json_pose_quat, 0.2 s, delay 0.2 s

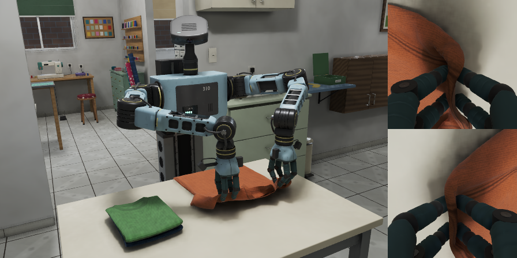R 529 -102 63, 1 3 -100, -98 19 -1, 0, tips 18 -5 131, 19 9 131, -19 8 132, -19 -4 132. L 527 114 63, 1 -3 -100, 98 19 0, 0, tips 18 7 132, 19 -8 133, -19 -6 133, -19 9 132. Base. Camera 1324 -575 548, -87 40 -27, 42 90 -4
{"right": {"position": [0.529, -0.102, 0.063], "rotation": [0.014, -0.636, 0.772, 0.006], "gripper": 0.000, "thumb": [0.018, -0.005, 0.131], "index": [0.019, 0.009, 0.131], "middle": [-0.019, 0.008, 0.132], "ring": [-0.019, -0.004, 0.132]}, "left": {"position": [0.527, 0.114, 0.063], "rotation": [0.013, 0.636, 0.772, -0.010], "gripper": 0.000, "thumb": [0.018, 0.007, 0.132], "index": [0.019, -0.008, 0.133], "middle": [-0.019, -0.006, 0.133], "ring": [-0.019, 0.009, 0.132]}, "base": [0.000, 0.000, 0.000]}

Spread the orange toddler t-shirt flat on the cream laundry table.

{"right": {"position": [0.555, -0.104, 0.043], "rotation": [0.002, -0.624, 0.781, -0.003], "thumb": [0.019, 0.023, 0.111], "index": [0.019, -0.032, 0.100], "middle": [-0.019, -0.033, 0.099], "ring": [-0.019, 0.036, 0.097]}, "left": {"position": [0.552, 0.116, 0.042], "rotation": [0.002, 0.624, 0.781, 0.003], "thumb": [0.019, -0.023, 0.112], "index": [0.019, 0.036, 0.098], "middle": [-0.019, 0.036, 0.098], "ring": [-0.019, -0.032, 0.100]}}
